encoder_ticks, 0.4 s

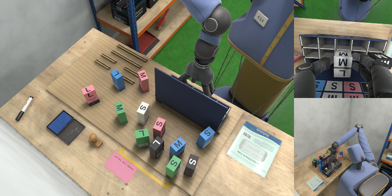R joints 125 23 -111 130 -64 15 90, 559 -10 1030, 8 3 -100, -28 96 1, 49, tips 0 -36 177, 15 35 178, -15 35 178. Torso joints 648. Base. Camera 1016 328 1916, -28 -43 -86, -80 60 -5
3468,2305,781,3531,1322,2220,3073,49,0,-36,177,15,35,178,-15,35,178,648,0,0,2048

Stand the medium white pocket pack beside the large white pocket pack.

3469,2306,781,3531,1322,2220,3073,59,0,-42,177,15,42,178,-15,40,179,649,0,0,2048
